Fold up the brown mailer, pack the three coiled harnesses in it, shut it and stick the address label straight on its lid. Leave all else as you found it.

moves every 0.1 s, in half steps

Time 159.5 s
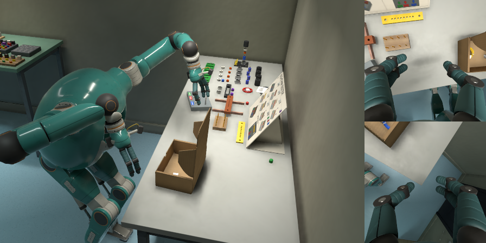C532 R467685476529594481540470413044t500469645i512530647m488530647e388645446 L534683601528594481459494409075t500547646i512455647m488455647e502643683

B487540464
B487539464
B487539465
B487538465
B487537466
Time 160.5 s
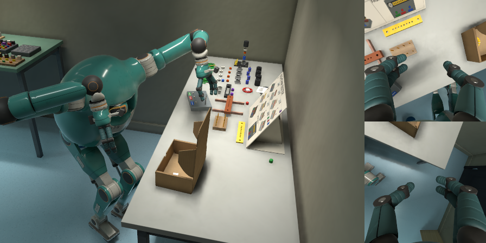C532 R445685504523594475518470406044t500469645i512530647m488530647e361645496 L541683609523594475438494422075t500547646i512455647m488455647e530643697

B491526477
B492523479
B493520482
B494517485
B495514488
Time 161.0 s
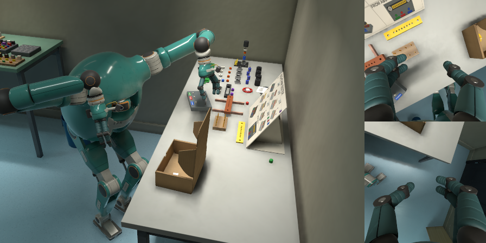C532 R441685512522594473512470405044t500469645i512530647m488530647e356645512 L544683611521594474433494426075t500547646i512455647m488455647e539643700

B496510490
B498507493
B499504497
hold
hold
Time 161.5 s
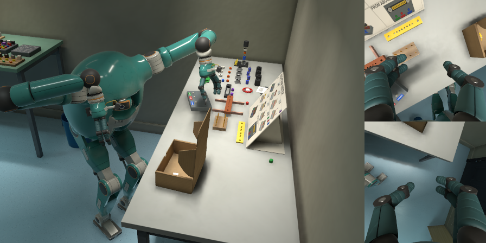C532 R439685515521594473510470405044t500469645i512530647m488530647e355645516 L545683612520594473431494428075t500547646i512455647m488455647e542643700

hold
hold
hold
L514502522500496500500t500504500i500496500m500495500
L530504546501492502500t500508500i500492500m500492500
L542504569501490502500t500507500i500493500
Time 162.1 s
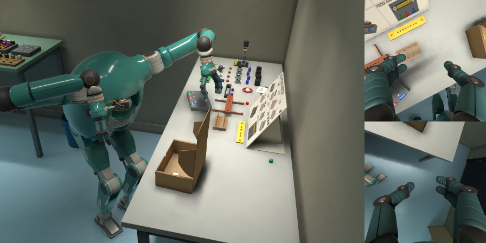C532 R439685515521594473510470405044t500469645i512530647m488530647e355645516 L548683616521594474433494426081t500550646i512451647m488451647e540644705

L551506582501488502500
L555506587503486501500
L556506589503484503500
L555506587503484503500
L555506587501486502500
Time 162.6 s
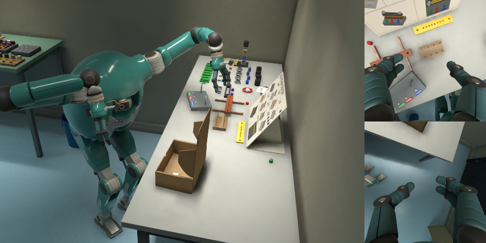C532 R439685515521594473510470405044t500469645i512530647m488530647e355645516 L562685639522595478444494418089t500554646i512447647m488447647e529648722

L555506587501486502500e464514541
L555506587503486501500
L555506587503486501500
L555506587503486503500
L555504587503486501500
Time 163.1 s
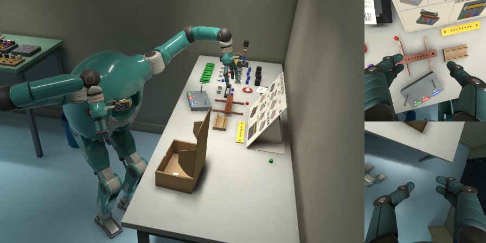C532 R439685515521594473510470405044t500469645i512530647m488530647e355645516 L577686663522596482455494411089t500554646i512447647m488447647e520650731

L555506587503486501500e484508514
L555506587503484501500e491508509
L554506585501484502500e495502504
L554506585503486501500e500498500
L555506587503486501500e505498496
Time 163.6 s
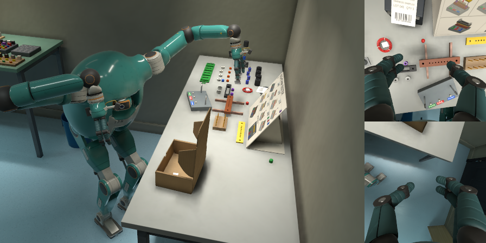C532 R439685515521594473510470405044t500469645i512530647m488530647e355644516 L592688687523596486467494406089t500554646i512447647m488447647e517651733

L555506587503486503500e511498491
L554506585503486501500e520498486
L556506584503486501500
L555508587501484502500
L552520582502486504500
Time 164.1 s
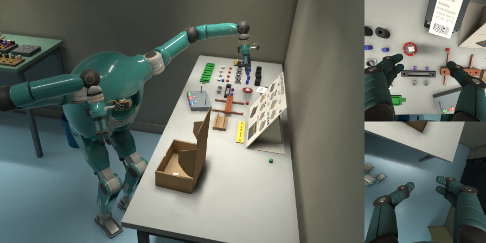C532 R439685515521594473510470405044t500469645i512530647m488530647e355645516 L608690711522597490481495402089t500554646i512447647m488447647e523650729

L549538574505488506500
L536564550507492510500
L519584527506494513500
L507582510506498513500
L503566501504500509500
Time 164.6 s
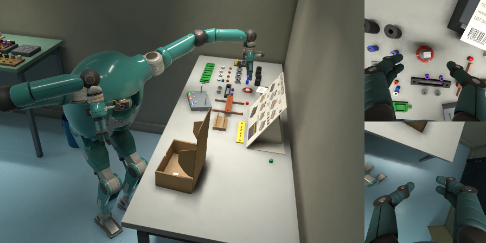C532 R439685515521594473510470405044t500469645i512530647m488530647e355645516 L615707723512599496488497401089t500554646i512447647m488447647e533651719

L502536499502500505500
L500512500
hold
hold
L500514500
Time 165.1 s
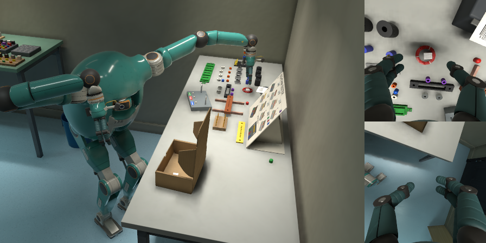C532 R439685515521594473510470405044t500469645i512530647m488530647e355645516 L615712722510599497488498401089t500554646i512447647m488447647e535652717

L499530498
L499544498502500499500
L498548501
L498542501502500499500
L500532500
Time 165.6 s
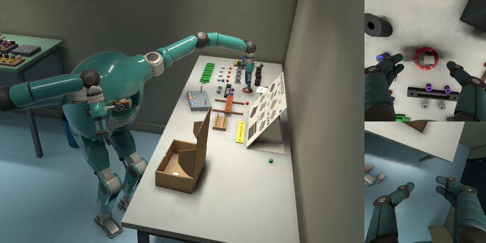C532 R439685515521594473510470405044t500469645i512530647m488530647e355645516 L615722722510599498488499401089t500554646i512447647m488447647e535653717

L500526500
L500524500
L500522500
L500518500
hold
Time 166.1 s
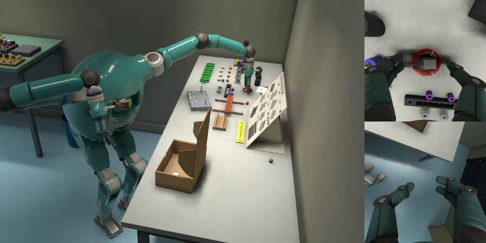C532 R439685515521594473510470405044t500469645i512530647m488530647e355645516 L615729722510599498488500401089t500554646i512447647m488447647e536654716

hold
hold
L500504500t500489500i500508500m500508500
Lt500485500i500511500m500512500
L501504497i500511500m500512500
Lt500494500i500511500m500513501
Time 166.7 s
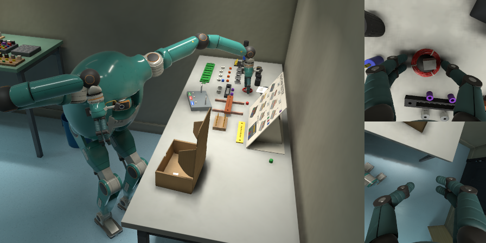C532 R439685515521594473510470405044t500469645i512530647m488530647e355645516 L615729723510599499488500401070t500542646i512456647m488453646e536654716

Li500512500m500513501
Lt500498500i500512500m500512501
Lt500492500i500505500m500512500
Lt500495500i500504500m500512500
Lt500495500m500505500
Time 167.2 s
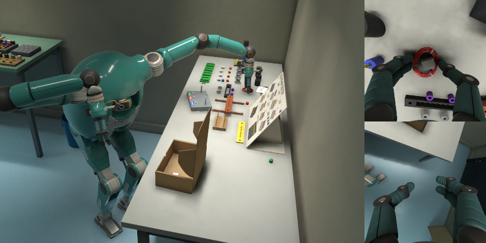C532 R439685515521594473510470405044t500469645i512530647m488530647e355645516 L615729723510599499488501401052t500535646i512468647m488464647e536654716

Lt500495500m500505500
Lm500505500
L499496498
L499486498
L500468500t500497499i500502499m500501499
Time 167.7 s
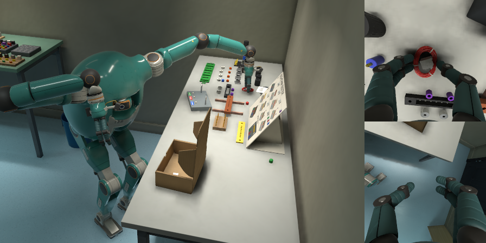C532 R439685515521594473510470405044t500469645i512530647m488530647e355645516 L615727722510599499488500401046t500532646i512469647m488468647e536654716

L500450500t500493498i500506499m500503499
L500430500t500490498i500508499m500505499
L499416503t500493498i500506499m500504499
L500412500t500496500m500503500
L499412498500498500500
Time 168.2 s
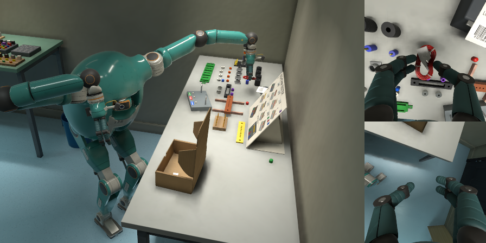C532 R439685515521594473510470405044t500469645i512530647m488530647e355645516 L615706722511599498488500401034t500525645i512474646m488471646e534651718

L494412492t500499500
L487418482501496502500t500499500i500501500
L474430461501492502500
L459446439501486502500t500499500m500500501e474498529
L446470424501482502500t500500501
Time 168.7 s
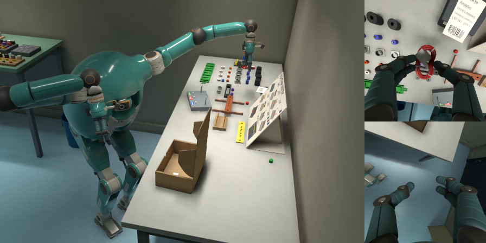C532 R439685515521594473510470405044t500469645i512530647m488530647e355645516 L608687713510599499496500400036t500525645i512474646m488471647e531649720

L439488409499480503500i500501500
L437500410499482503500t500499500
L438502412499482503500m500501499
L438502412499480503500i500502500
L440500411499480503500
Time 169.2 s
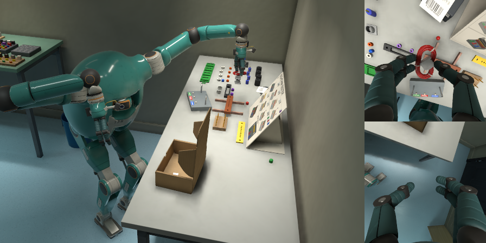C532 R439685515521594473510470405044t500469645i512530647m488530647e355645516 L591687688509600502514500401036t500526646i512474647m488471646e525649726

L439500409499482503500e506504495
L440502411497482503500
L440500411497482503500
L438500412499480503500
L438502412499480503500
